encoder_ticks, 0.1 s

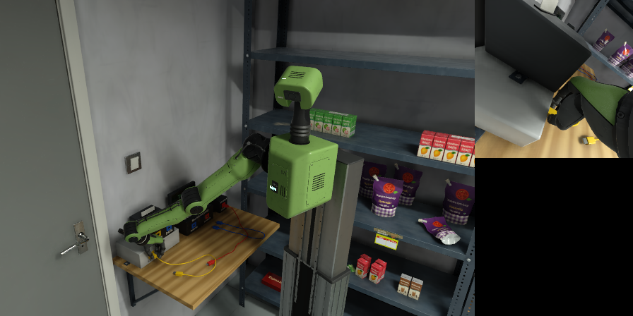R joints 33 30 28 -96 140, 366 -518 48, -2 -3 -100, -96 -28 3, 9, tips 14 37 124, 21 62 126, 3 61 126, -13 55 123. Torso joints 878. Base. Camera 855 749 1057, -56 -74 -38, -80 60 1
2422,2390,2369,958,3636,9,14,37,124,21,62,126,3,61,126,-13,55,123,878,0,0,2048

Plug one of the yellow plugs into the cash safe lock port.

2410,2391,2401,948,3642,0,17,57,116,20,45,120,5,52,123,-12,53,122,878,0,0,2048
